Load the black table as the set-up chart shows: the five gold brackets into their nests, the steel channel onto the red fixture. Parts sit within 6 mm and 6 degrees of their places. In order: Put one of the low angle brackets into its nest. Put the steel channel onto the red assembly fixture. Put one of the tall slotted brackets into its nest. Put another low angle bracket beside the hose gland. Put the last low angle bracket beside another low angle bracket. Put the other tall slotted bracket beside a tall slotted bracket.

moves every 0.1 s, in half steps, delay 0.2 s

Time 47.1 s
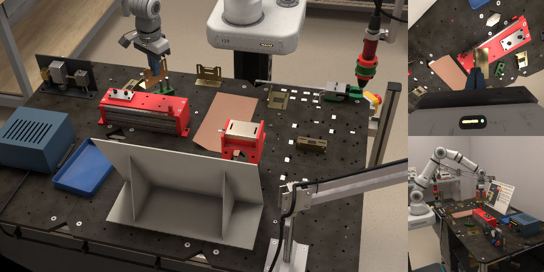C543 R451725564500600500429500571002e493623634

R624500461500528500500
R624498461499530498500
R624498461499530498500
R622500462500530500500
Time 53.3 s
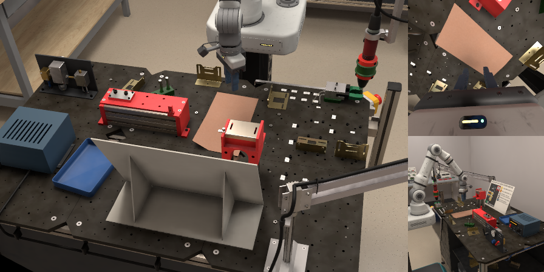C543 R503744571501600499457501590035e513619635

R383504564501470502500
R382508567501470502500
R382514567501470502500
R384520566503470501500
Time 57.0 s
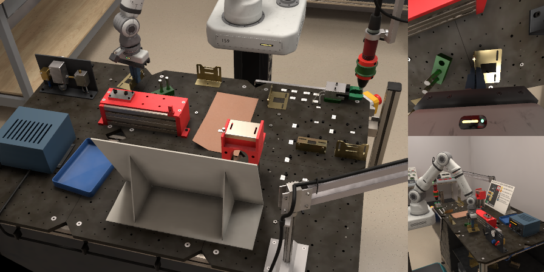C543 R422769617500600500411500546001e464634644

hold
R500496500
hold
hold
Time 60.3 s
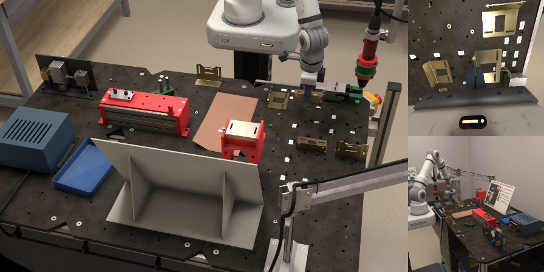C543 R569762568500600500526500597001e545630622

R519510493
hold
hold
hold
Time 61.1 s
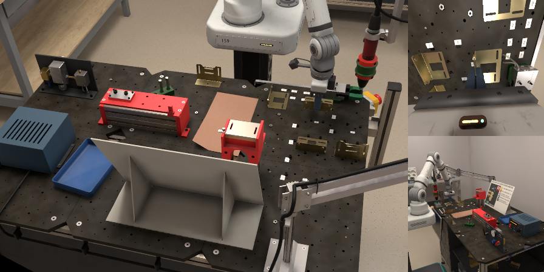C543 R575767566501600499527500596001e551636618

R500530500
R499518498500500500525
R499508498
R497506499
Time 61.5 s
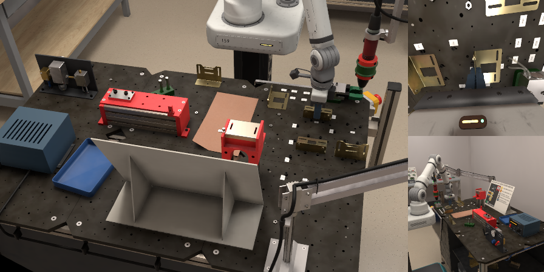C543 R576777566500600499527501596001e554642613

hold
hold
hold
hold
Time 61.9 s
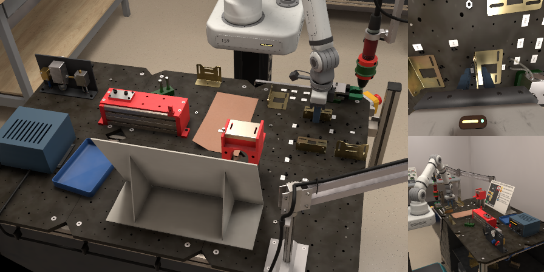C543 R576778565500600499527501596026e554643612

hold
R500472500
R497446503500498500508
R481440518502486499500
R462454531506468498500
R451468535508448497500
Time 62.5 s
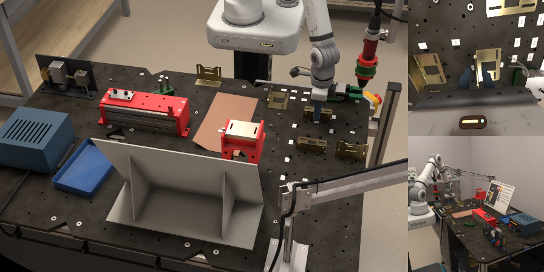C543 R576775565500600499527501596026e553639615

R450478538509432495500
R451486539511424494500
R449490540510422492500
R447496543509424490500
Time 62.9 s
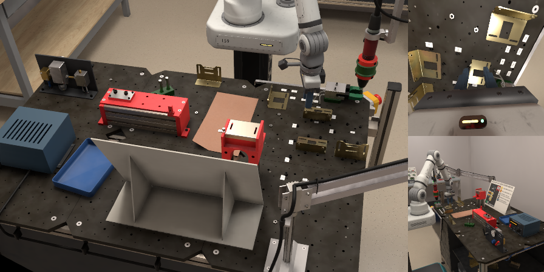C543 R568766571501600502500498600034e546632620

R447498543509424490500
R449502542509422488500
R449504540508422486500
R451506539506428487500
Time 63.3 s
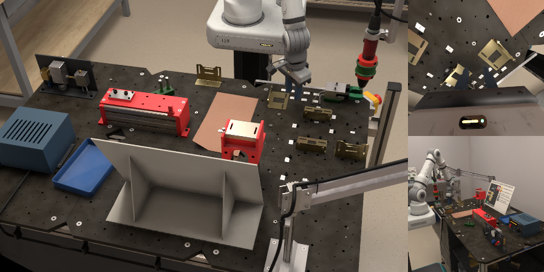C543 R556764581503599511442493581034e539628622

R454508536506434487500
R460508532505450490500
R467508525504466492500
R477506519501482497500
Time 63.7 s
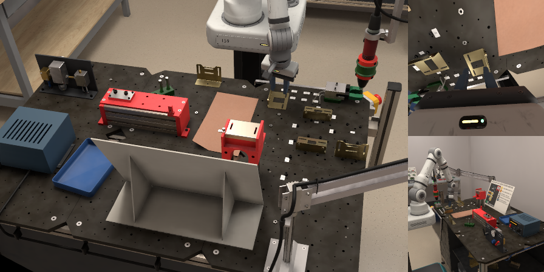C543 R547765588505598517411497546034e534627622

R485504512
R493502505500498500500
hold
hold
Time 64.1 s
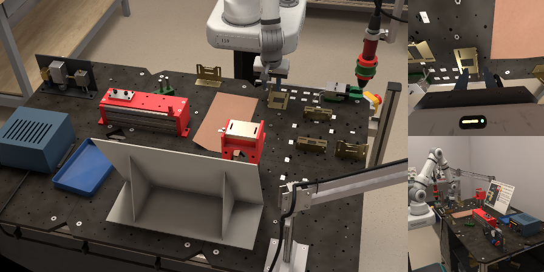C543 R540767593505598520403500526034e531627622

hold
R500522506
R498542513
R501550515
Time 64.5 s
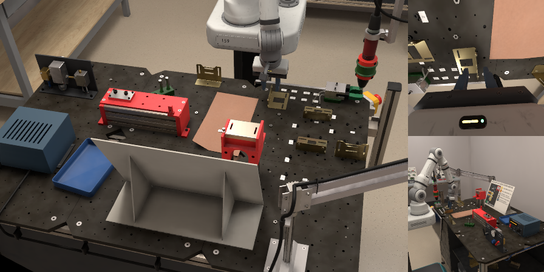C543 R540767593505598520403500525034e531627622

R502542510500500500466
R502524506
R501508502
hold
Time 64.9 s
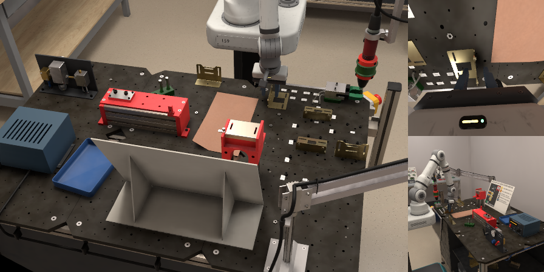C543 R540776596505598520403500525034e532632616

hold
hold
hold
hold
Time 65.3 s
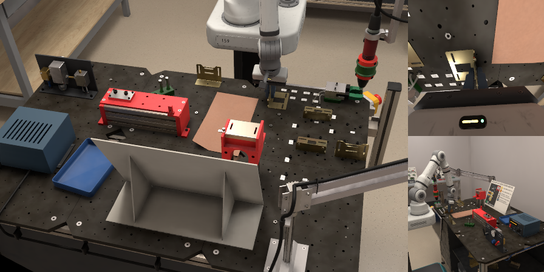C543 R540777596505598520403500525003e532633615

R500496500
R500476500
R500456500
R500450500
R500458500
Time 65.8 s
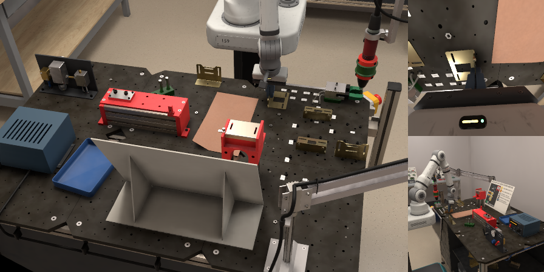C543 R540776596505598520403500525001e532632616

R500470500
R500482500
R500492500
hold
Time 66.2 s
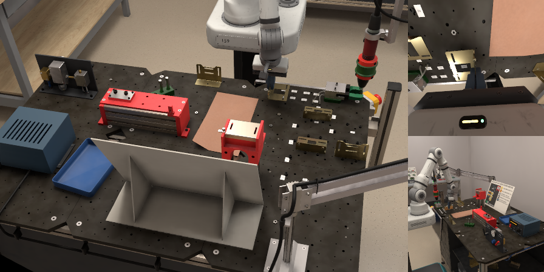C543 R540767596505598520403500525001e531626623

hold
hold
R512488481500492500500
R526476461497480499500
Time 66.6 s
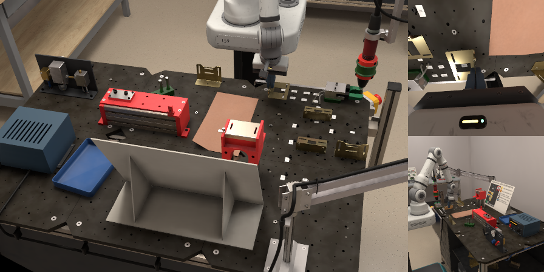C543 R540766596505598520403500525001e531625624

R535470445495462498500
R536470440493444498500
R537474438494434500500
R538478435494432500500
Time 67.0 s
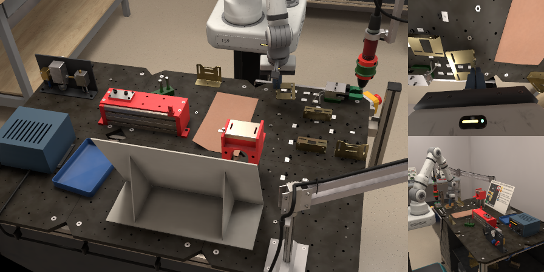C543 R545762589503598519401501511001e533625625

R540484434496430499500
R540492434498430501500
R542500434499432503500
R540508434501432502500
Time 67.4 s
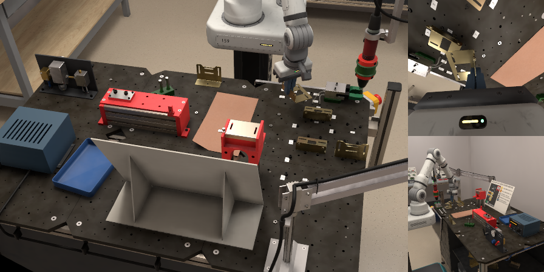C543 R554757574494599514410500457001e539628623

R540516434501432504500
R539522437502432506500
R536524442504438505500
R532524448503448503500
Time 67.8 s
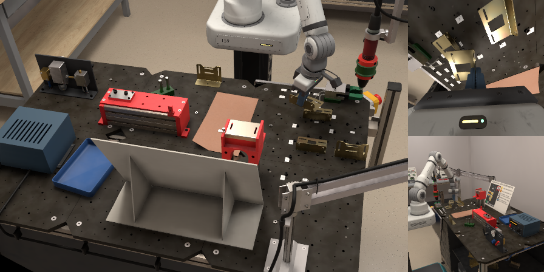C543 R562760560485598510441499420001e546635616

R525520457503464501500
R520516467501480502500
R515512477501490502500
R510508486
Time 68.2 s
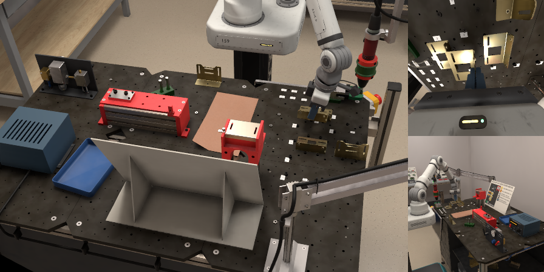C543 R568764550480598507470500405001e552644610

hold
hold
hold
hold
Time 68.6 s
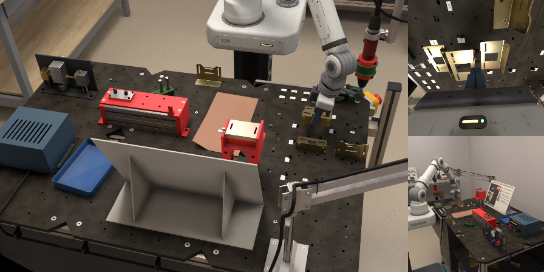C543 R570766547479597506473500404001e554648608

R501520502499502498500
R501542502497502497500
R499548503
R498540501
R498526501
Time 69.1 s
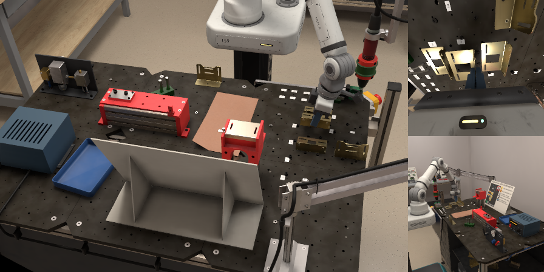C543 R570770548480598506472500404001e554650606

R497518499500500500525
hold
hold
hold
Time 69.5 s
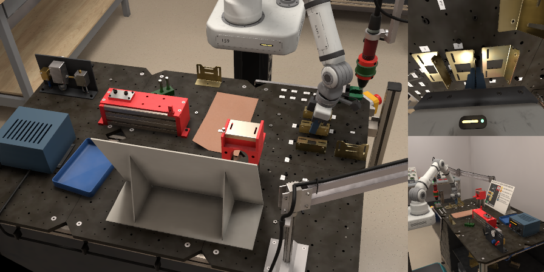C543 R569777548480598505472499404001e555653604

R500500500
hold
hold
hold
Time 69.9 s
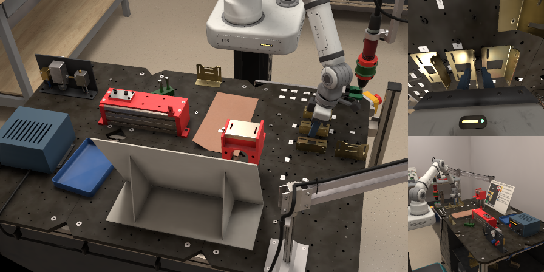C543 R569777547480598505472499404026e555653604

R504472501
R504446505500500500516
R484438525501500502500
R457448550504502505500
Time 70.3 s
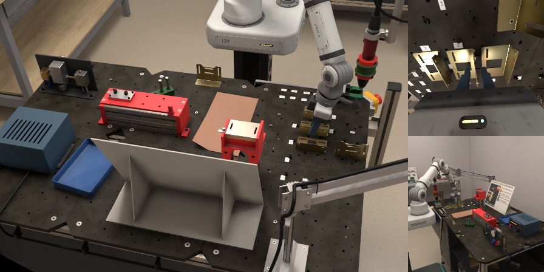C543 R570775547480598505472499404026e555652605

R429454573509506514500
R412458590513510523500
R402464598514512527500
R399468601517512528500
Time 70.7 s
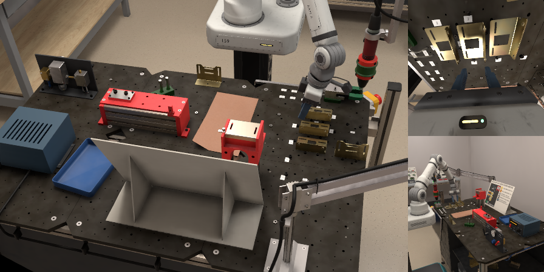C543 R559763559474596509469501405042e551641612

R397476604517512530500
R397482604515512531500
R399490603514512531500
R399496603514512533500
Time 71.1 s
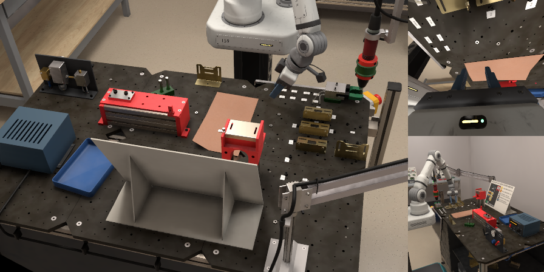C543 R539757580457588522461504408042e545633619

R399500601514512533500
R399500601514510531500
R404502597513508529500
R412504590510506526500
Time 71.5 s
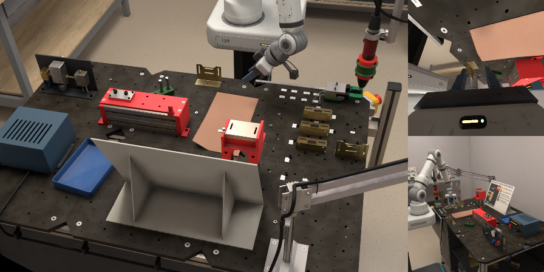C543 R518756600442574534453503412042e541630620

R432504570506504517500
R452504549503502509500
R471504530
R483502517
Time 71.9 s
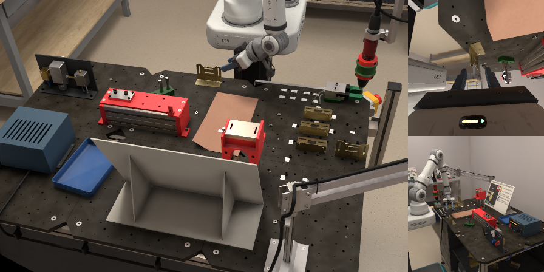C543 R503757616433563540449501414042e536631618

R492500507
hold
hold
hold
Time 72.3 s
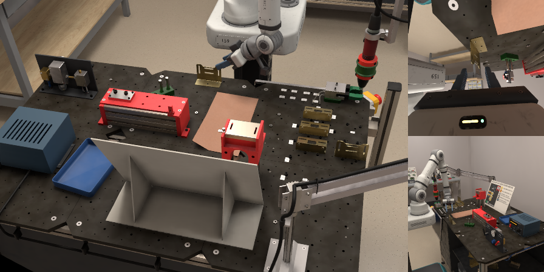C543 R498758620432562540449500414042e534631617

R488514509500502500500
R476528515
R466534519
R465532519
R465532521
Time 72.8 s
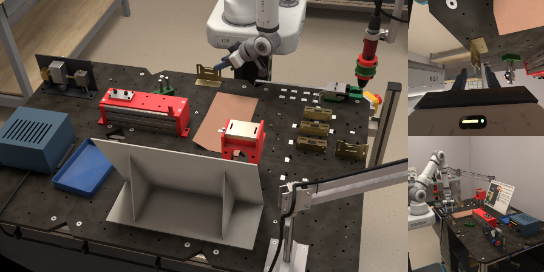C543 R496760622433562541448500415042e533633615

R466532523
R471528519
R478522515500500500460
R486512509500500500460
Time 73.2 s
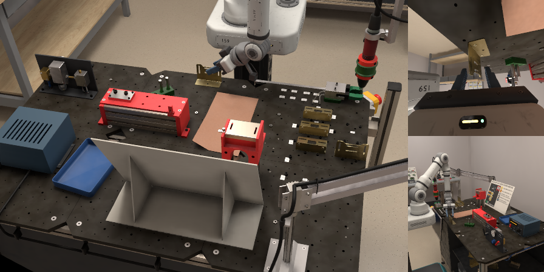C543 R489767626433562541448500415042e527639608

R495504504500500500460
hold
R500500500500500500468
hold
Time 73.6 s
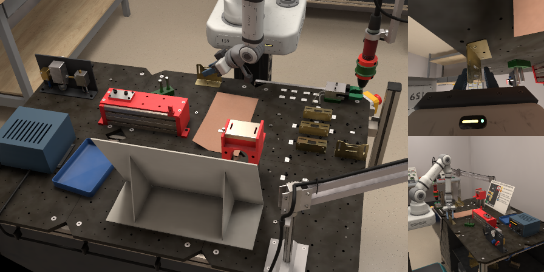C543 R485770628433562541448500415032e525642606

R500500500
hold
R500496500
R500476500
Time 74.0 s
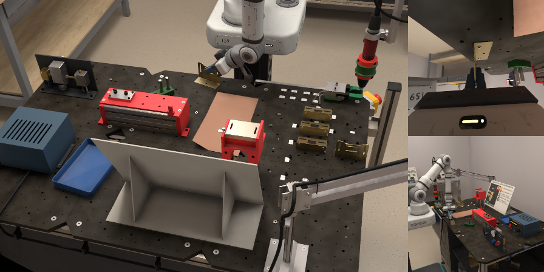C543 R485770628433562541448500415002e525642606

R500454500
R500448500
R500456500
R500472500
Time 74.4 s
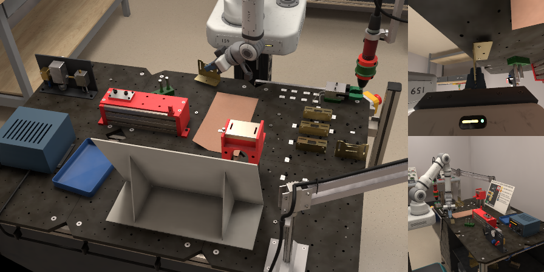C543 R485766628433562541448500415002e524637610

R500482500
hold
hold
hold
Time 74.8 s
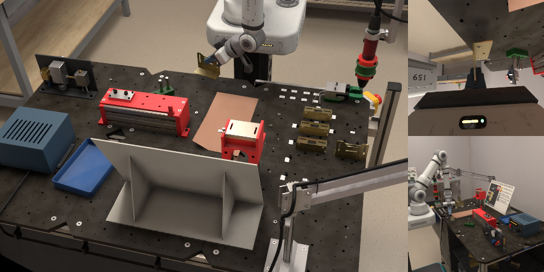C543 R485759628433562541448500415002e524631616

R523488481496502499500
R546478464491508499500
R570470447477520496500
R579470437463530492500
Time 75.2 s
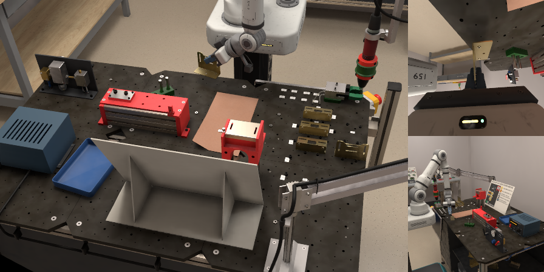C543 R487758627433562541448500415002e525630617

R581472436453540489500
R578476440451548488500
R574480441452554486500
R574482441456556484500
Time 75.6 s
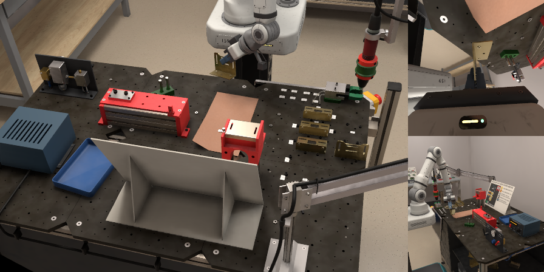C543 R502752615444574537432484428002e530623627

R576482440460558483500
R578484440462560482500
R578486440465562481500
R576488440470564477500
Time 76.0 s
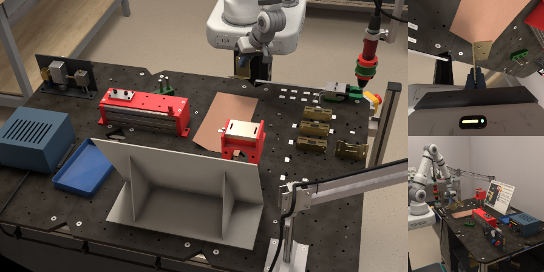C543 R516749604463588530411475461002e529618636

R578490440474566475500
R577492438478566474500
R579496437481566473500
R579500437487566471500
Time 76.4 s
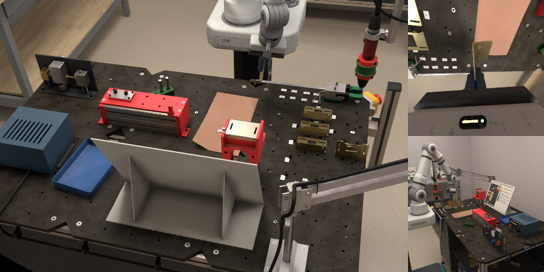C543 R534746591490598518402488514002e529617638

R577504438491566469500
R577506438495566468500
R577508438498566465500
R578510440501564463500
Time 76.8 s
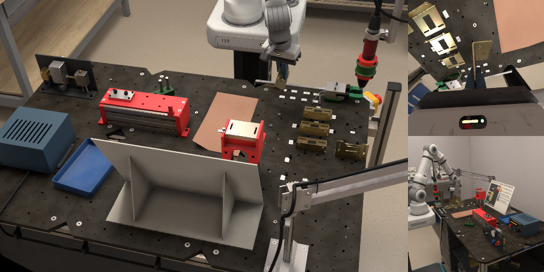C543 R551746578516598507418509557002e530619635

R576514440507562461500
R576516440511560460500
R574518439515560458500
R574518439518558457500
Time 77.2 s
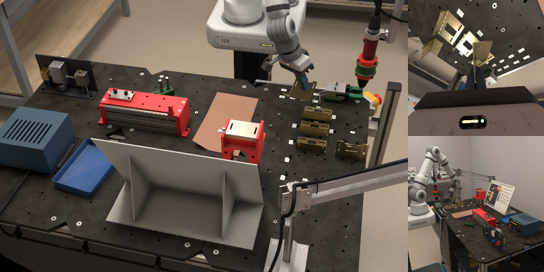C543 R567748566541591496456524587002e532624627

R574520441522554456500
R574522441522550456500
R574526439521542458500
R572526440519532465500
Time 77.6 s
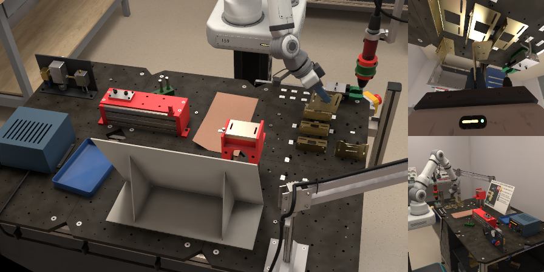C543 R583752554563577486500518598002e535632616

R559524451513520478500
R543520465507510489500
R525512480
R515506488501502497500
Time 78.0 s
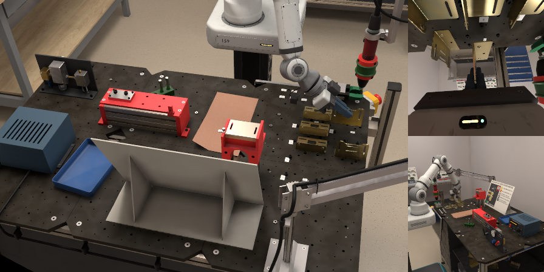C543 R597757542575563480525501597002e540644606

hold
R502500499
hold
hold
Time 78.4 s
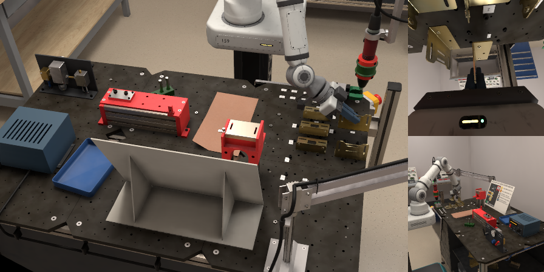C543 R601759539576561479527499596002e542648604

R500522500499500503500
R503544501
R503552501
R500542500
R498526501
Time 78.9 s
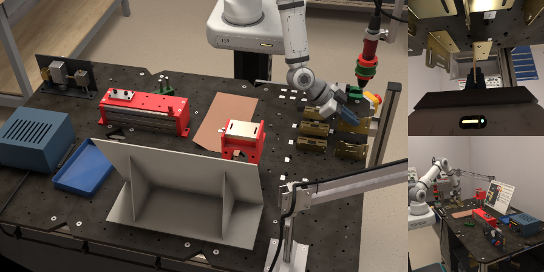C543 R601763539576562478527500596002e543650602

R497516499500500500524
hold
R497502499
hold
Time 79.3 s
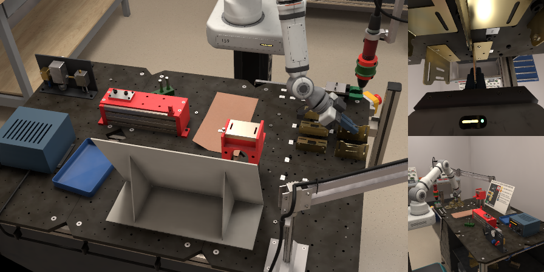C543 R601770539576562478527500596002e544655599

hold
hold
hold
hold
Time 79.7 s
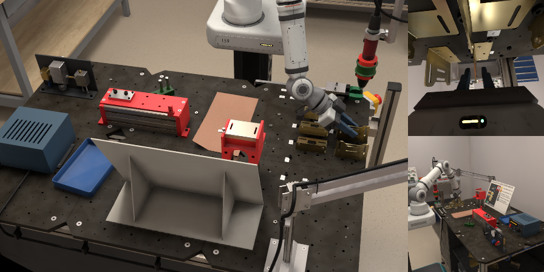C543 R601770538576562479527500596026e544655599

R481482507
R460466513
R444452516
R444448516500500500540
R459430511500500500540
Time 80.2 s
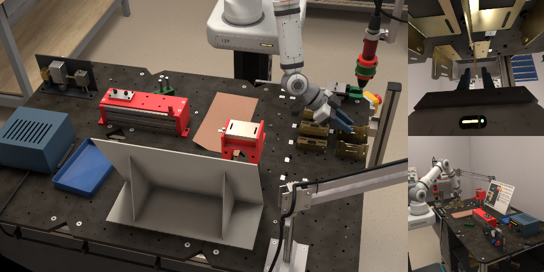C543 R596765540576562478527500596026e541652600

R475410507500498500540
R489394504501498502540
R496394501501500502538
R500412500
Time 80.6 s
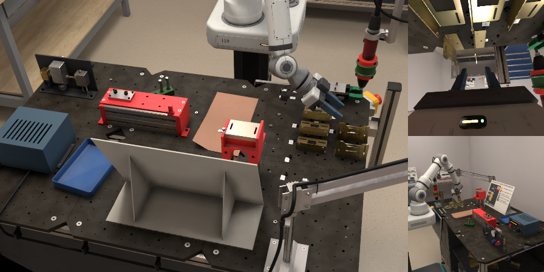C543 R588750542576562479527500596046e534641607

R502438499
R501464497
R501480497
R500490500
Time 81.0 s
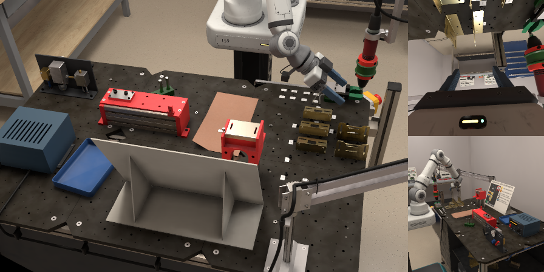C543 R588733542575562478527500596080e533631618

hold
hold
hold
hold
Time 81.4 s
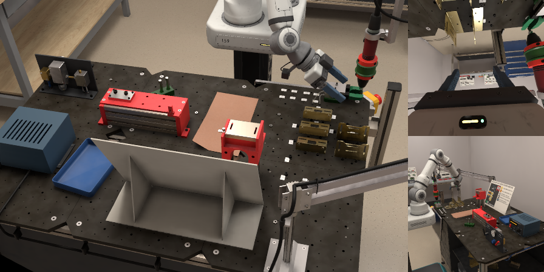C543 R588732542575562479527500596080e532629619

hold
hold
hold
hold
